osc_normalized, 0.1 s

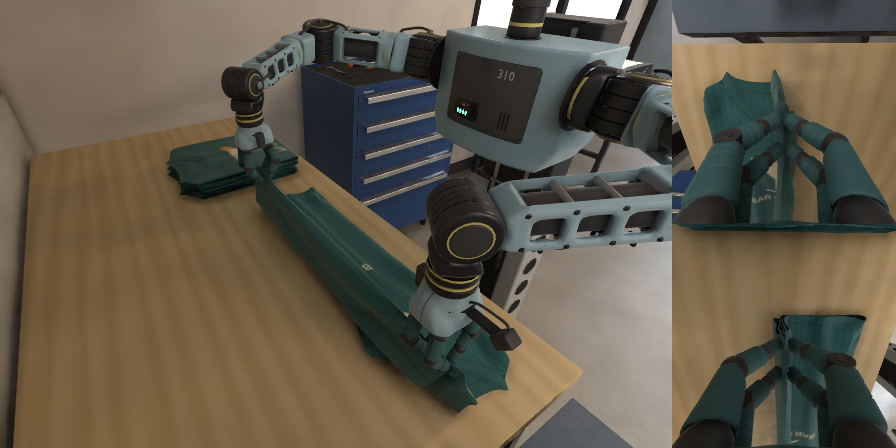R 505 -314 114, -6 0 -100, -100 0 6, 1, tips 18 -6 132, 19 11 131, -19 9 132, -19 -7 132. L 507 289 114, -6 0 -100, 100 0 -6, 0, tips 19 7 131, 19 -9 131, -19 -7 132, -19 9 132. Base. Camera 795 478 546, -44 -69 -58, -84 54 0

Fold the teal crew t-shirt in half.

[0.038, 0.000, -0.043, 0.003, 0.008, 0.000, 1.00, 0.000, 0.000, 0.000, 0.000, 0.000, 0.000, 0.000, 0.000, 0.000, 0.000, 0.000, 0.000, 0.037, -0.002, -0.043, -0.006, 0.008, 0.000, 1.00, 0.000, 0.000, 0.000, 0.000, 0.000, 0.000, 0.000, 0.000, 0.000, 0.000, 0.000, 0.000, 0.000, 0.000, 0.000]
